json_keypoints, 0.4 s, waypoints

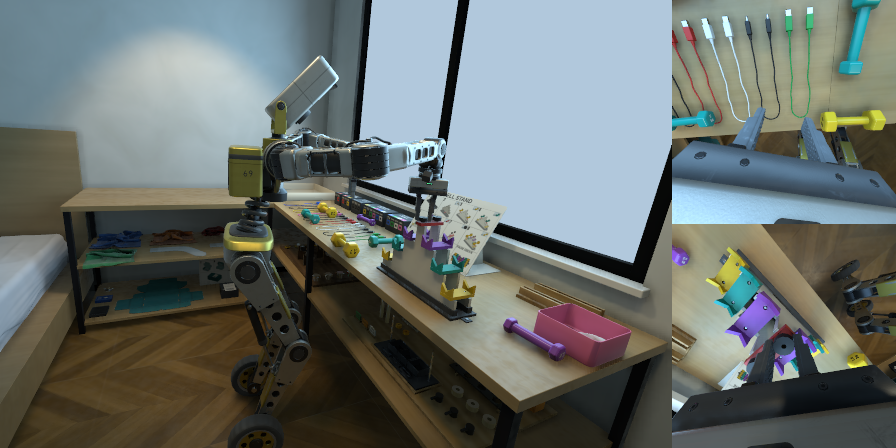R 464 -325 249, 0 0 -100, -93 36 0, 27. L 420 270 211, 0 0 -100, -14 -99 0, 52. Base. Camera -77 -1226 471, 27 93 -25, 96 -26 8
{"right": {"points": [463.4, -324.9, 369.1, 485.6, -333.7, 249.3, 442.2, -316.8, 249.0]}, "left": {"points": [420.3, 270.0, 331.2, 415.4, 234.2, 211.2, 425.3, 305.3, 211.1]}, "base": [0.0, 0.0, 0.000]}

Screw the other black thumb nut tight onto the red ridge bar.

{"right": {"points": [463.5, -325.8, 369.1, 492.4, -337.9, 249.3, 435.4, -314.6, 249.0]}, "left": {"points": [420.1, 269.9, 331.2, 415.3, 234.2, 211.3, 425.2, 305.3, 211.2]}}
